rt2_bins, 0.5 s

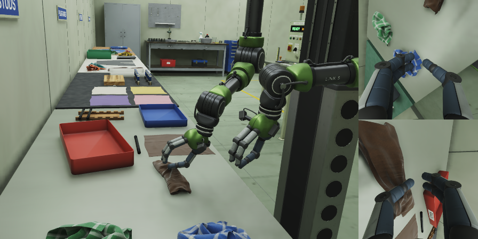R 426 2 885, 80 3 -61, 60 3 80, 16, tips 0 -17 145, 12 16 147, -12 16 147. L 270 205 971, 58 13 -81, -71 -41 -57, 17, tips 0 17 146, 12 -16 146, -12 -16 147. Base. Camera 609 937 1316, -21 -93 -29, -98 21 4

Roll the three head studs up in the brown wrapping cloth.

0 128 128 115 129 121 130 221 128 128 128 128 128 128 128 128 128 128 128 128 128 128 128 221 128 128 128 128 128 128 128 128 128 128 128 128
